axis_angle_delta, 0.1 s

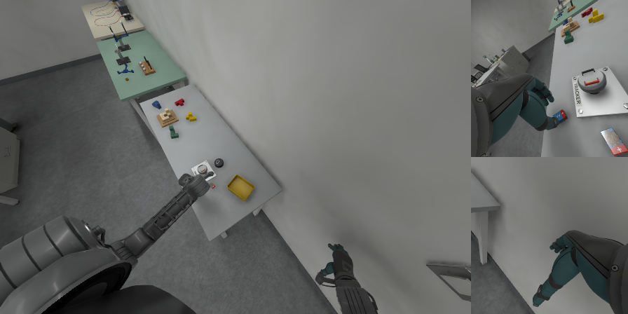R 413 -267 122, -1 1 -100, 100 0 -1, 96, tips 15 -12 123, 21 106 124, 4 106 125, -13 107 122. L 318 422 62, 0 5 -100, 7 -100 -5, 34, tips 15 -22 124, 24 -71 125, 7 -72 126, -10 -40 66. Base. Head 37 59. Camera 214 41 875, 41 31 -86, 60 -80 0

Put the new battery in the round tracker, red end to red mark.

right position: 0.0 -0.1 0.0
left position: -0.1 0.1 -0.1; rotation: 0.05 0.20 0.98 1.6; thumb: 0.0 0.0 0.0; index: 0.0 0.0 0.0; middle: 0.0 0.0 0.0; ring: 0.0 0.0 -0.1
base: 0.0 0.0 0.0
